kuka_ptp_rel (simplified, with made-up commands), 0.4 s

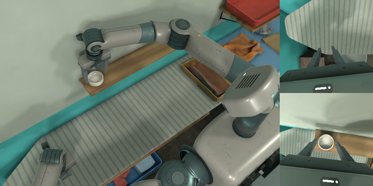R joints 95 -7 -84 65 82 -94 72, 674 155 318, 17 -1 -98, -2 -100 0, 83. L joints 97 87 -115 124 -105 70 -133, 428 492 132, 11 1 -99, 11 -99 0, 45. Torso joints 759. Base. Camera -56 485 1312, 44 -36 -82, -61 -79 2

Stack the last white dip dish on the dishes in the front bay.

R: PTP_REL {A1 -0.49, A2 0.02, A3 -0.18, A4 0.10, A5 -0.38, A6 0.31, A7 0.08}
